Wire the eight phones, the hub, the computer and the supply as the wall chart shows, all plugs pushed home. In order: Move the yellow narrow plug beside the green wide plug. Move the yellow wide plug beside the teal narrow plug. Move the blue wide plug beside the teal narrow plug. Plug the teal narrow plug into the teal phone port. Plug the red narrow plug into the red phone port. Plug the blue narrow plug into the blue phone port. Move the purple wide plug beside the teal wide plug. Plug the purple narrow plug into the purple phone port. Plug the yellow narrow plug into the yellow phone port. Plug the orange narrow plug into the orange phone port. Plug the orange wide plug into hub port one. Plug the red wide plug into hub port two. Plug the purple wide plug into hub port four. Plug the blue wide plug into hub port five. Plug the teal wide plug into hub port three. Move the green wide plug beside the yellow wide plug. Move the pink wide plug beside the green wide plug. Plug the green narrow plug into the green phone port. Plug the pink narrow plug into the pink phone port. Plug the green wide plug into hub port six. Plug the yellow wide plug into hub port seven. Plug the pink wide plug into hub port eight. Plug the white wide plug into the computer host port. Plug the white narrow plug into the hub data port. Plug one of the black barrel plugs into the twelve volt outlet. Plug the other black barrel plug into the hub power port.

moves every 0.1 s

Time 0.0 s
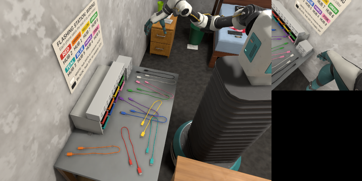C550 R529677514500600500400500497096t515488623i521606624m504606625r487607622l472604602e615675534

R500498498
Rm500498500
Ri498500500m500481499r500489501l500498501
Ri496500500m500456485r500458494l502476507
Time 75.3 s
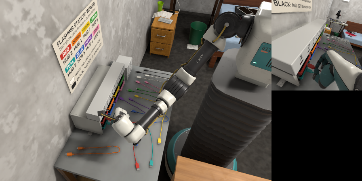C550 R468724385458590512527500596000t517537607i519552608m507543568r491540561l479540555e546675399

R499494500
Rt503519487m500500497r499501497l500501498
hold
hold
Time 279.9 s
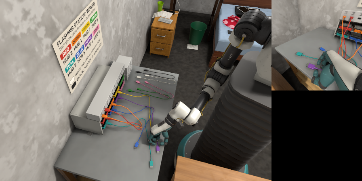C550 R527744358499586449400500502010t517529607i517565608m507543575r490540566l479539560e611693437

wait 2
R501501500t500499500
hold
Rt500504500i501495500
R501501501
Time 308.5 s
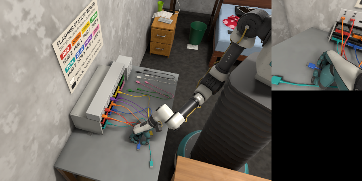C550 R503745361493590456401500515011t518529606i518565608m506544574r490540566l479539559e598691421

hold
R501501500t500504500i500495500
R501502500
hold
Rt499502500i500496500
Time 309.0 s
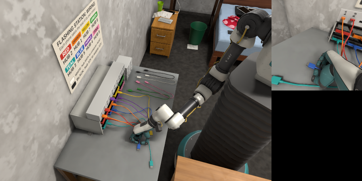C550 R503745361493590456401500514006t518532606i518561607m506544574r490540566l479539559e598691421

Ri500496501
Rt499502501i500496501
Rt500503500i501495500
Rt500503500i501495500
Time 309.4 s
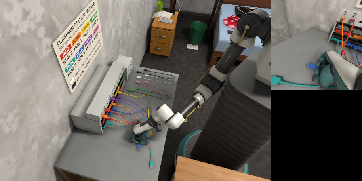C550 R502745361493590456401500515000t518535606i519556608m506544574r490540566l479539559e598691421

Rt500503500i501495500
Rt499503501i500496500
Rt499499500i499500500
Rt500503498i501496498m500499499r500500499l500500499
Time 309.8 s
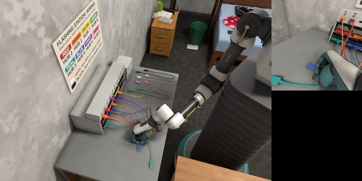C550 R503745361493590456401500515000t518537606i519552608m506544574r490540566l479539559e598691421

Rt500504498m500499498r500500498
Rm500500497l500500498
Ri500495497r500501498
hold
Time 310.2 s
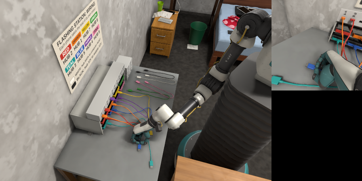C550 R503745361493590456401500515000t518537606i520552608m506544572r490540564l479539558e598691421

Rt500506498i501494497m500500498r500501498l500500499
hold
Rt500507497i501493496r500500498l500501499
Rt500508496i501492495m500500499
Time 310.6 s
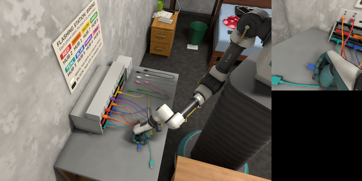C550 R503745361493590456401500515000t518537606i520552608m506544570r490541562l478540556e598691421

hold
Rt501509495i502491494m500500499r500500499l501500499
hold
Rt501511495i502490494m500500499
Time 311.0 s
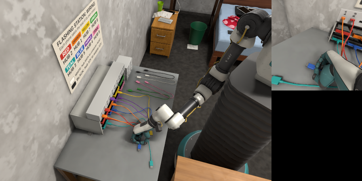C550 R503745361493590456401500515000t518537606i519552608m507544568r490541561l479540555e598691421

R502501500
R502496500t501512494i502489493m500500499r500501499l500500499
R502491501t501512493i503488492m500500499
R504481502500503500500t501513492i503487491m500500498r500501498
